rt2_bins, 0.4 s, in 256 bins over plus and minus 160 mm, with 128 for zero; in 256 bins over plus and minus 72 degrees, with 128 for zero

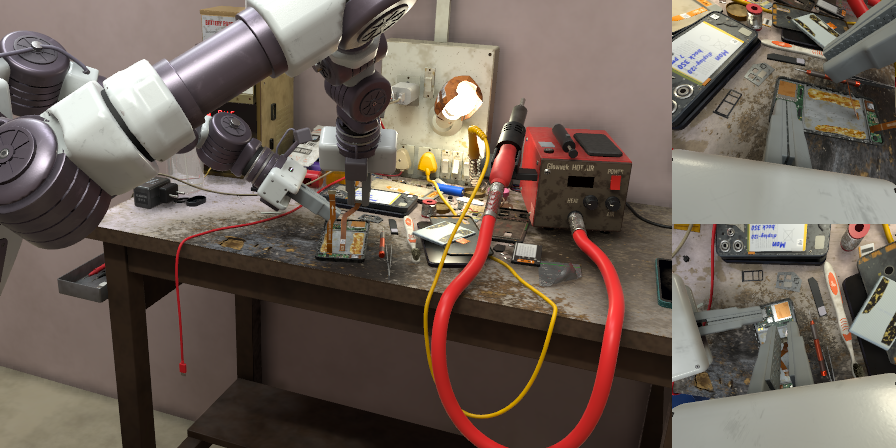R 616 -324 52, 44 13 -89, 29 -96 0, 11. L 636 -287 11, 24 -81 -54, -96 -28 0, 0. Camera -458 -720 462, 86 35 -36, 38 -92 2

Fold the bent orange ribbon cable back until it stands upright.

0 102 120 145 128 128 128 234 128 128 128 128 128 128 255
